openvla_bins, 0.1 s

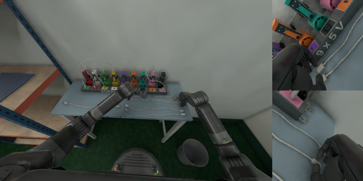R 333 93 679, 11 66 74, 14 -75 65, 5, tips 18 33 107, 18 62 108, 7 43 74, -10 40 66, -22 39 60. L -47 43 685, -20 60 77, -25 73 -63, 10, tips 18 -29 106, 18 -64 108, 7 -43 74, -10 -40 66, -21 -39 59. Base. Camera 580, 0 -65 -76

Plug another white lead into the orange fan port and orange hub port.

128 129 130 128 128 128 12 128 128 128 128 128 128 128 128 128 128 128 128 128 128 128 128 128 128 128 128 128 25 128 128 128 128 128 128 128 128 128 128 128 128 128 128 128 128 128 128
